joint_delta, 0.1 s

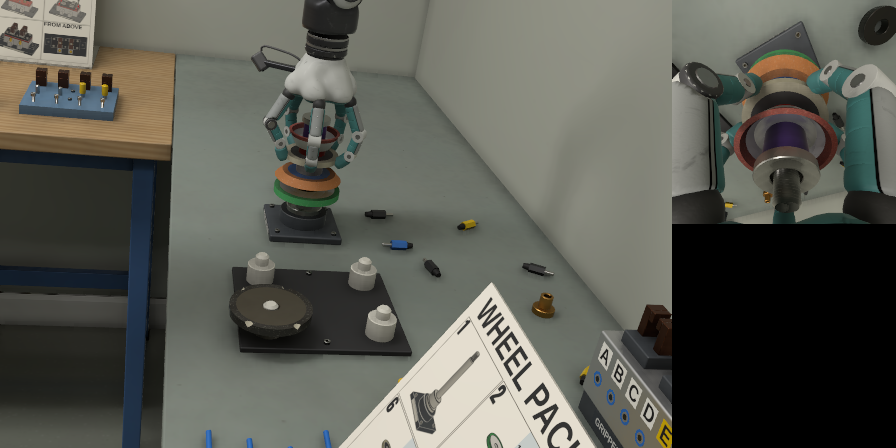R joints -6 49 84 0 47 20, 677 62 947, 1 0 -100, 97 -25 0, 72, tips 0 -44 146, 43 -14 146, 27 36 146, -25 35 146, -41 -13 146. Torso joints 772. Base. Camera 45 -884 1384, 53 73 -43, 84 -53 14

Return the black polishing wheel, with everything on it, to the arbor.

R500500499500500500486t500507498i489505497m494489497r506492497l510503497 B500500500
